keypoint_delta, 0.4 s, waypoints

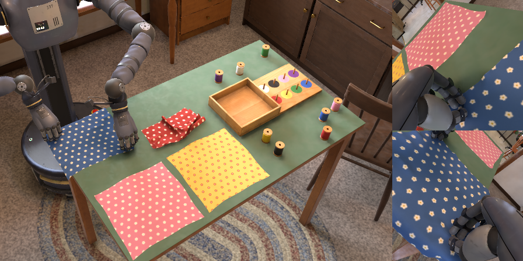R -483 1296 1093, 0 100 0, 72 -1 -69, 2, tips 16 40 122, 21 57 125, 4 57 124, -13 55 122, -27 56 110. L -218 1296 1049, 1 100 0, -36 0 93, 5, tips 14 -37 124, 20 -57 125, 4 -58 125, -13 -53 121, -28 -55 109. Base. Camera 1310, 3 75 66, 100 -4 0

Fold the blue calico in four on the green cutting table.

R497503500495499504502500498t499496502i500501500m500500501r500499500l500499500 L497505501497500506500501497t500501500i500499500m500500500r500500500l500501500 B500500500
